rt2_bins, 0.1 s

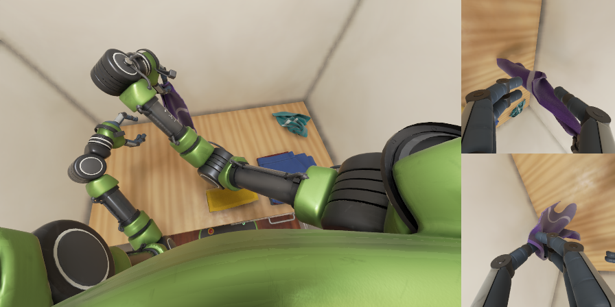R 610 116 1292, 40 -13 -91, -84 34 -42, 0, tips 0 -5 146, 12 4 146, -12 5 148. L 536 265 1178, 64 -38 -67, 73 3 68, 50, tips 0 34 145, 12 -33 146, -12 -33 146. Base. Head -12 64. Camera 94 -11 1722, 43 -9 -90, -21 -98 0

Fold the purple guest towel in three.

0 129 129 128 128 130 127 255 128 128 128 128 128 128 128 128 128 130 123 128 123 125 131 153 128 128 128 128 128 128 128 128 128 128 128 128 128 128
